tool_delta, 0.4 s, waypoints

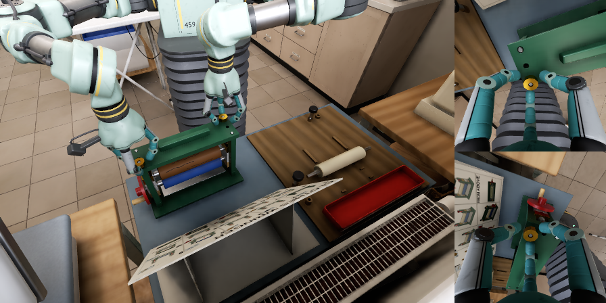R -219 425 344, 1 100 1, -24 -1 97, 36, tips 0 -26 146, 23 13 146, -23 13 147. L -20 425 506, 0 100 0, -77 0 -64, 38, tips 0 26 147, 23 -14 147, -23 -13 147. Base. Camera 1369, -2 75 66, 100 2 0

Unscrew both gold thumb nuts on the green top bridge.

R501500500500500626501t500500500i500500500m500500500 L500500499500500625501t500501500i500500501m500500500 B500500500
